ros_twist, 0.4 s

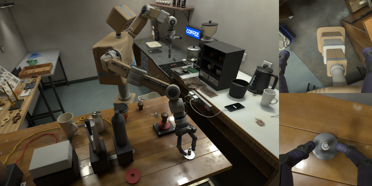R 530 -653 1136, 32 -39 -87, -77 -63 0, 36, tips 0 -26 146, 0 26 147. L 401 84 1373, 0 0 -100, 0 -100 0, 126, tips 0 75 146, 0 -74 147. Base. Camera 419 -1200 1829, -18 82 -55, 98 19 -5

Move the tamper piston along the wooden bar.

right_twist: {linear: {x: 0.000, y: 0.000, z: 0.000}, angular: {x: 0.00, y: 0.00, z: 0.00}}
right_gripper: {position: 0.020}
right_thumb: {thumb_x: 0.000, thumb_y: 0.021, thumb_z: 0.000}
right_index: {index_x: 0.000, index_y: -0.024, index_z: -0.001}
left_twist: {linear: {x: 0.000, y: 0.000, z: 0.000}, angular: {x: 0.00, y: 0.00, z: 0.00}}
left_gripper: {position: 0.126}
left_thumb: {thumb_x: 0.000, thumb_y: 0.000, thumb_z: 0.000}
left_index: {index_x: 0.000, index_y: 0.000, index_z: 0.000}
cmd_vel: {linear: {x: 0.000, y: 0.000}, angular: {z: 0.000}}
